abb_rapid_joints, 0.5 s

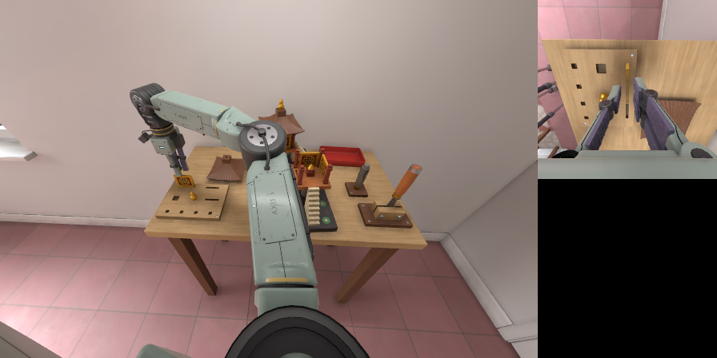R joints -19 104 -92 64 -76 94 -23, 620 499 108, 0 0 -100, 96 28 0, 20. Torso joints 612. Base. Camera 234 27 547, 69 24 -68, 33 -94 0
MoveAbsJ [-18.9,104.3,-92.1,64.1,-76.1,94.3,-23.1], vmax, fine, tool0;
g_MoveTo 20.0;
Set_torso [612.1];
Set_base [0.0,0.0,0.0];

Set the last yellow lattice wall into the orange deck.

MoveAbsJ [-18.5,102.7,-93.0,65.5,-77.1,92.5,-22.5], vmax, fine, tool0;
Set_base [-0.1,0.0,0.0];
